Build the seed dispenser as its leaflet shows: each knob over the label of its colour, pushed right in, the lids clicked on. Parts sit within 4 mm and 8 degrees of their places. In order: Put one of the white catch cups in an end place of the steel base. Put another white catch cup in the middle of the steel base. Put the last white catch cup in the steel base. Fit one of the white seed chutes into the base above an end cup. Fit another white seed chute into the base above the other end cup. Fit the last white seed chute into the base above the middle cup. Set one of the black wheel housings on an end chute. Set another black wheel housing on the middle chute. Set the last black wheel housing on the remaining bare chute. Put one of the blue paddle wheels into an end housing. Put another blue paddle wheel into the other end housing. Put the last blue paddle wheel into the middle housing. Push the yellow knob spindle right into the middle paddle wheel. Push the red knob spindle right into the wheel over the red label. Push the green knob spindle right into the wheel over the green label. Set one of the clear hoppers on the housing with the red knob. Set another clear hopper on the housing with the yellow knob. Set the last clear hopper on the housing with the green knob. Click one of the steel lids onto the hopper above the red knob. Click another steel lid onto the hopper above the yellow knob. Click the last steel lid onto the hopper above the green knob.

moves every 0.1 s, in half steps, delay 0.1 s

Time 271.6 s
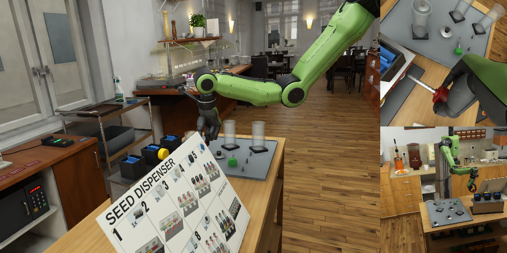C518 R503589464473589464547545576020t515522624i515568625m507545563r489543556e577547468

R494498504
hold
hold
R493500506
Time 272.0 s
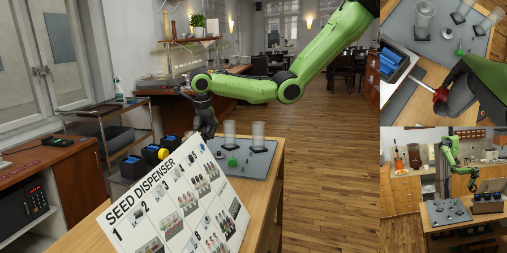C518 R502589464473589464547545576020t515522624i515568625m507545563r489543556e576546468

R487500509500502500500
R488498508
hold
hold
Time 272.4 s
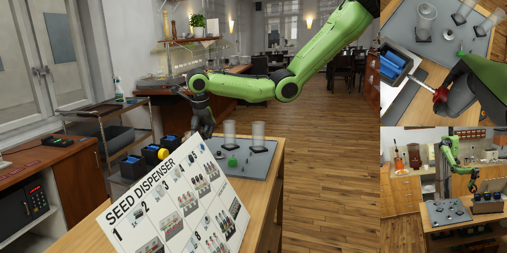C518 R500589466473590465547544576020t515522624i515568625m507545563r489543556e574544468

R502500501
R502500501500500500500
R497500501
R494500504
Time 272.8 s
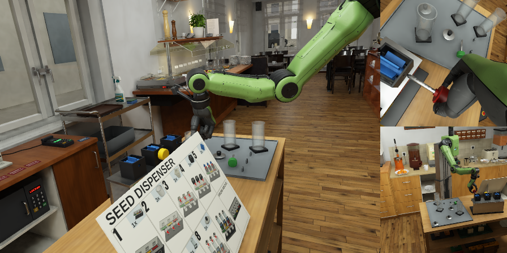C518 R500589466473590465547544576020t515522624i515568625m507545563r489543556e574545468

R491500505500498500500
R494500504
R494498504
R494498504
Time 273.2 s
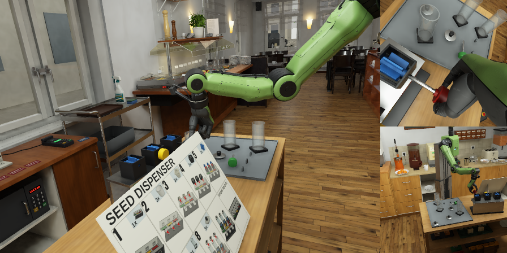C518 R499589467473590465547544577020t515522624i515568625m507545563r489543556e573543468

hold
R497500501
hold
hold
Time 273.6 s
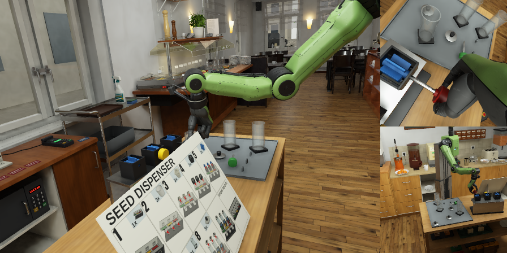C518 R498589467473590465547544577020t515522624i515568625m507545563r489543556e572543469

R496500505
R490500508
R487500509t500512498
R487500509
